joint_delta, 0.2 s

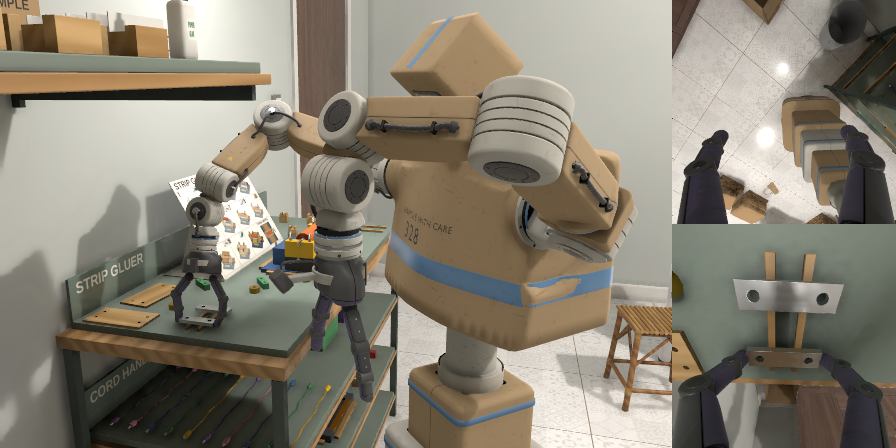R joints -56 134 26 94 -33 19 0, 450 -391 837, 17 20 -96, -74 67 0, 78, tips 0 -48 146, 0 47 147. L joints 125 27 -106 101 -84 29 -108, 391 219 995, 0 0 -100, 0 -100 0, 126, tips 0 75 146, 0 -74 147. Torso joints 443. Base. Camera 689 853 1354, -41 -88 -24, -91 42 -1

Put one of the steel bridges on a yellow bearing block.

R546487489524477510497485t500515499i500479498 L500501500501500500501500 B500500500
